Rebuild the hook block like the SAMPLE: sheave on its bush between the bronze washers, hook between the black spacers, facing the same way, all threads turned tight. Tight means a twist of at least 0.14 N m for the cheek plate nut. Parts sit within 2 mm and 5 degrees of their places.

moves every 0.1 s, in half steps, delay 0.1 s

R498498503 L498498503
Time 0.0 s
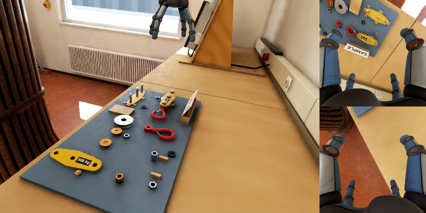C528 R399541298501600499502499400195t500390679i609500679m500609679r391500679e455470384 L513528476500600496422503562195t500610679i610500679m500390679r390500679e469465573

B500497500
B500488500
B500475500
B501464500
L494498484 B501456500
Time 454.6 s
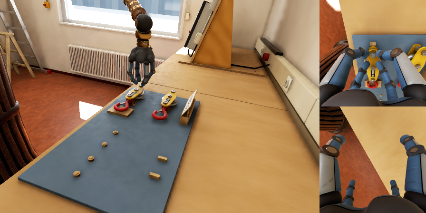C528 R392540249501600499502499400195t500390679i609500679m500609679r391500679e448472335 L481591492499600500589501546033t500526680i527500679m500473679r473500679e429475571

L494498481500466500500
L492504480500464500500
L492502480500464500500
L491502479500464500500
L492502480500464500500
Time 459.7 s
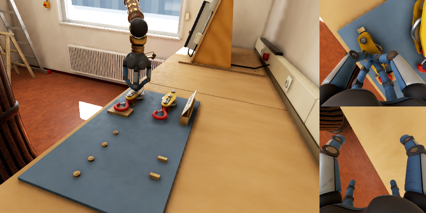C528 R392541249501600499502499400195t500390679i609500679m500609679r391500679e448472336 L477595478499600501600501494004t500511674i514502675m499487675r487499675e440475561

L500512500499594502500
L498512499499596502500
L500512497497578500500
L500512497497538500500
L498512499498510499500
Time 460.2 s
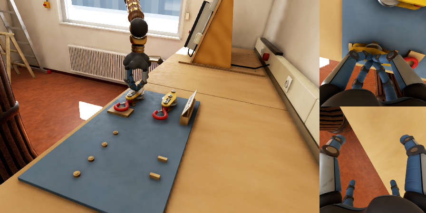C528 R392541249501600499502499400195t500390679i609500679m500609679r391500679e448472335 L477595478499600501566501425004t500511674i514501675m499487675r487499675e441471559

hold
hold
L500516497
L500520497
L500522497
L498526499499506502500
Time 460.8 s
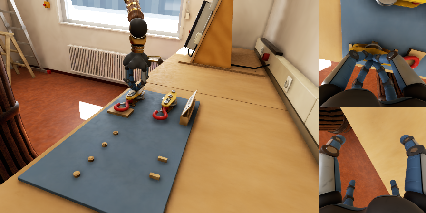C528 R392540249501600499502499400195t500390679i609500679m500609679r391500679e448472335 L477595478500600501565501424004t500511674i514501675m499487675r487499675e441471559

L498526499499532502500
L498526499499558502500
L498526499499572502500
L498526499499574502500
L498526499499574502500
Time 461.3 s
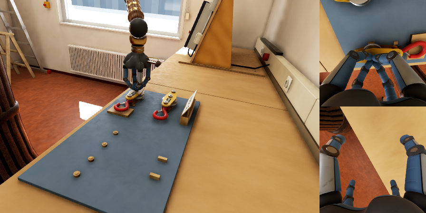C528 R392541249501600499502499400195t500390679i609500679m500609679r391500679e448472336 L477595478500600501526501403004t500511674i514501675m499487675r487499675e442469558

L498526499499568502500
L498526499499542502500
hold
L498526499497504500500
hold
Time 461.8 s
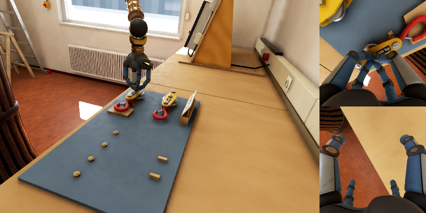C528 R392541249501600499502499400195t500390679i609500679m500609679r391500679e448472336 L477595478500600502487502401004t500511674i514501675m499487675r486499675e442468557

L498526499499500502500
hold
hold
L497526498499540502500
L497526498499576502500
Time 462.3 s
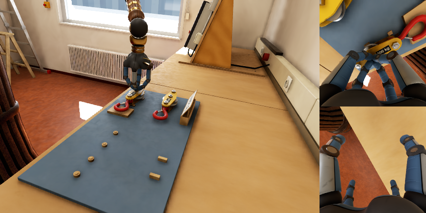C528 R392541249501600499502499400195t500390679i609500679m500609679r391500679e448472336 L477595478500600501483501402004t500511674i514501675m498487675r486499675e442468557

L497526498497558500500
L496526499497524500500
hold
L497526498499500502500
L497526498499504502500
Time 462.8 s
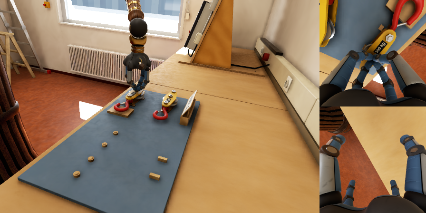C528 R392541249501600499502499400195t500390679i609500679m500609679r391500679e448472336 L477595478500600501450501413004t500511674i514501675m498487675r486499675e442466556

L497526498499536502500
L497526498499572502500
L496526499499560502500
L496526499499524502500
hold
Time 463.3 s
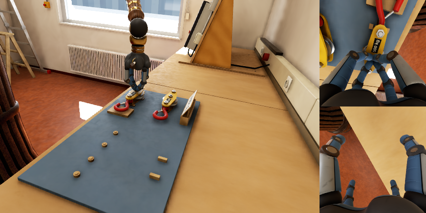C528 R392541249501600499502499400195t500390679i609500679m500609679r391500679e448472336 L477595478500600501422501437004t500511674i513501675m498487675r486499675e443465555

hold
L496526499499542502500
L496526499499578502500
L494526501499558502500
L494526501499522502500
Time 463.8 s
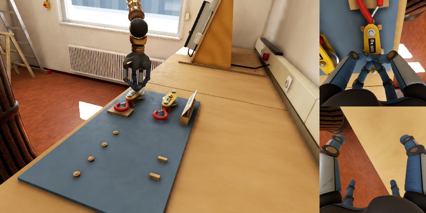C528 R392541249501600499502499400195t500390679i609500679m500609679r391500679e448472335 L478595478500600501406500467005t500511675i512499674m495487675r486501675e443464555

hold
hold
L496526502498524499500
L496526502497544500500
L496526502499532502500
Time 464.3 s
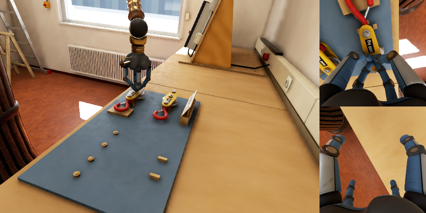C528 R392541249501600499502499400195t500390679i609500679m500609679r391500679e448472335 L477595478500600501402500483005t500511674i511498674m494487675r486501675e444464554

hold
hold
L495526504497526500500
L495526504497546500500
L495526504500534500500
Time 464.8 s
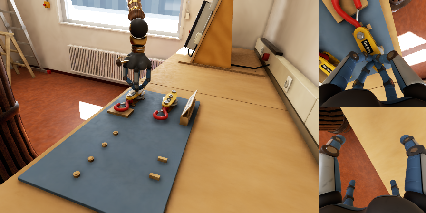C528 R392541248501600499502499400195t500390679i609500679m500609679r391500679e448472335 L477595478500600501400500503005t500511674i512497674m494487675r486502675e444463554

hold
hold
L498518503497502500500t500488492i480503485
L497512505t500494496i488503491m507515490r515497490
L496506502t500506502i503503500m507499499r500497499
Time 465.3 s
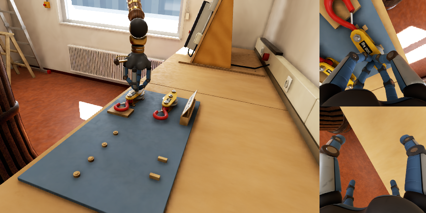C528 R392541248501600499502499400195t500390679i609500679m500609679r391500679e448472335 L477595478500600501401500512005t500511674i512497674m493487675r485503675e444463553

L496500502t500515504i513503504m504488503r489497503
Lt500517505i516504505m504485504r487497504
Lt500516505m503485505
Lt500505502i506501502m503494502
Lt500499500
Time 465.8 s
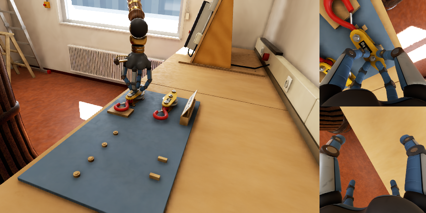C528 R392540249501600499502499400195t500390679i609500679m500609679r391500679e448472335 L477595478500600500401500513036t500529679i527500679m499473679r474500678e443462554

hold
hold
hold
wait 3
L499500502500494500500
L499500502500484500500
